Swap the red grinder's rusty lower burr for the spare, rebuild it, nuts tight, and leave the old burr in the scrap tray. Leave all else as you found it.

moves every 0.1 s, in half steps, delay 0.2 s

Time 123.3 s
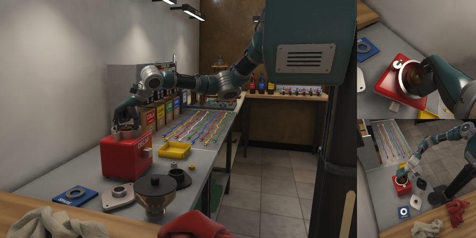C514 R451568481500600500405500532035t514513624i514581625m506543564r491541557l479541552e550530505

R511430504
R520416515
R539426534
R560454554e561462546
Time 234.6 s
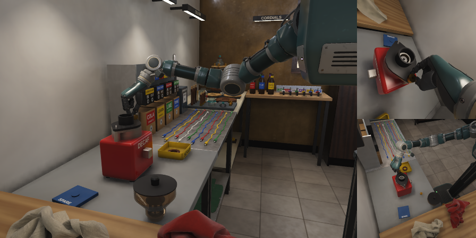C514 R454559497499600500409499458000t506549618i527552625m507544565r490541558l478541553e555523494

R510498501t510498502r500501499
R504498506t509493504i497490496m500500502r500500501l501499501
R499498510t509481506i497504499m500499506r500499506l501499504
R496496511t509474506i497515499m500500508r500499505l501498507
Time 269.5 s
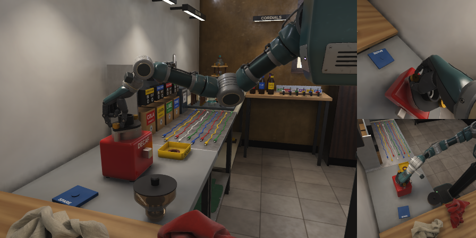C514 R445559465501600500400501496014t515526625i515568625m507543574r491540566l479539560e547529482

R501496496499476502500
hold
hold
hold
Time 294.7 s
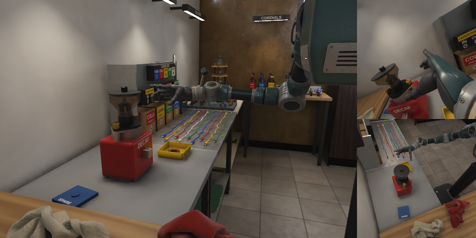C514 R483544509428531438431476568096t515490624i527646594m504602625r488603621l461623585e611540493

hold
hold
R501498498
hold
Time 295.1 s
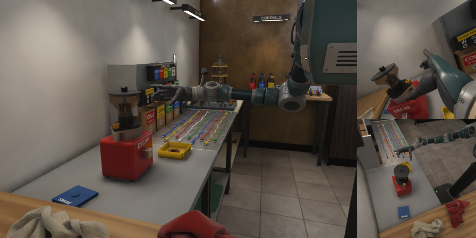C514 R483544509428530438431476568096t515490624i527646594m504602625r488603621l461623585e610540493

hold
R501498498
hold
hold
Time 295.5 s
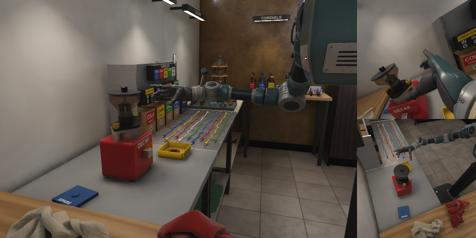C514 R483544509428530438431476568096t515490624i527646594m504602625r488603621l461623585e610540493

done
